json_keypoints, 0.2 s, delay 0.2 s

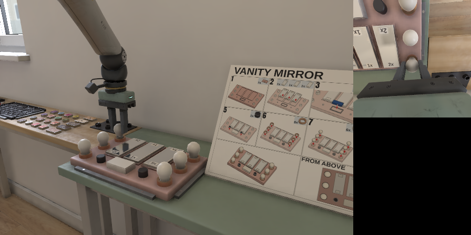R 407 406 783, 0 0 -100, -79 62 0, 33. Base. Camera 489 -390 1061, 12 95 -30, 99 -13 -1
{"arm": {"points": [407.3, 406.5, 903.4, 428.4, 389.8, 783.4, 386.3, 422.7, 783.4]}, "base": [0.0, 0.0, 0.000]}

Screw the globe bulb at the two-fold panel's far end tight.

{"arm": {"points": [407.5, 406.6, 902.2, 409.3, 382.5, 782.3, 405.3, 430.3, 782.2]}, "base": [-0.1, 0.0, 0.000]}
